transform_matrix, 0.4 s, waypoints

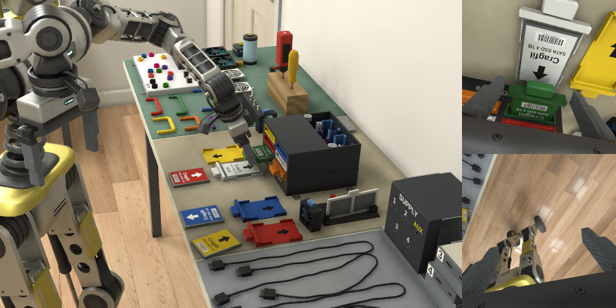R 289 -349 413, 0 0 -100, -29 -96 0, 110. L 425 344 60, 30 17 -94, -49 87 0, 89. Base. Camera 744 -1128 931, -21 84 -50, 97 24 1
right matrix: 0.958 -0.288 0.000 0.289 -0.288 -0.958 0.004 -0.349 -0.001 -0.004 -1.000 0.413; gripper: 0.110
left matrix: -0.815 -0.495 0.302 0.425 -0.463 0.869 0.174 0.344 -0.348 0.001 -0.937 0.060; gripper: 0.089
base: 0.000 0.000 0.000

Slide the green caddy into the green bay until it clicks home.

right matrix: 0.958 -0.288 0.001 0.290 -0.288 -0.958 0.004 -0.349 0.000 -0.004 -1.000 0.413
left matrix: -0.802 -0.495 0.334 0.421 -0.458 0.869 0.187 0.342 -0.383 -0.003 -0.924 0.059
